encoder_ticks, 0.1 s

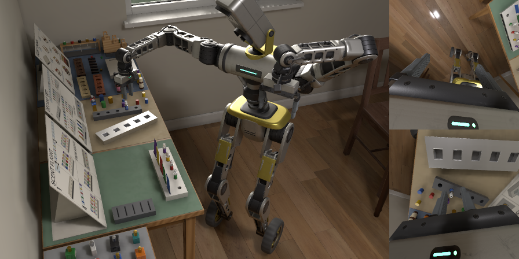R joints 101 113 -103 104 -95 89 -95, 235 -565 933, 0 1 -100, 100 -5 0, 32. L joints -16 137 44 111 138 -90 45, 337 222 1191, 0 0 -100, 0 -100 0, 110. Torso joints 419. Base. Camera 1532 627 2015, -68 -43 -60, -53 85 0
3200,3338,880,3234,972,3058,962,32,1868,3601,2545,3307,3620,1026,2565,110,419,0,0,2048

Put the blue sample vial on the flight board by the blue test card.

3193,3354,852,3171,963,3019,921,32,1867,3601,2544,3307,3619,1027,2564,110,419,0,0,2048
